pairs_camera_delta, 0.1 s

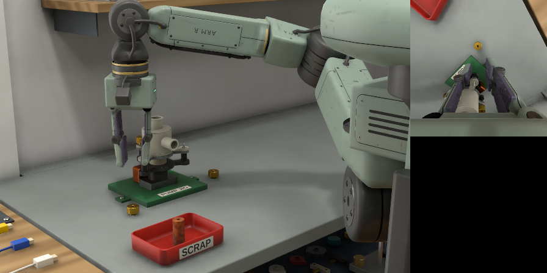R -132 33 1148, 0 96 29, -100 -2 7, 29. Camera 444, -1 -96 -27

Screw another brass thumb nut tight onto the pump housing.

position x=+0 y=+40 z=-14 rotation rx=-0.7 ry=+2.5 rz=+0.3
